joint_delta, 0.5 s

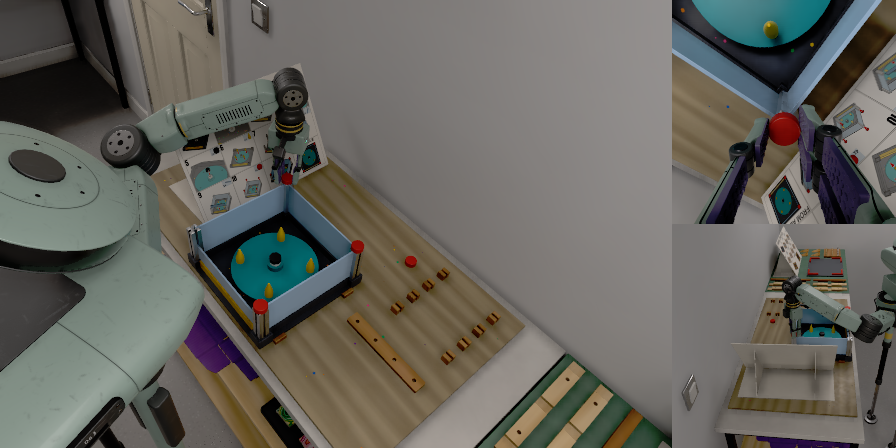R joints -51 108 71 93 70 108 116, 715 6 165, 0 0 -100, -26 97 0, 28. Torso joints 609. Base. Camera -76 -486 1023, 62 27 -74, 49 -87 9

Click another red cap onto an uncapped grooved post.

R497497501507502496497516 B500500500
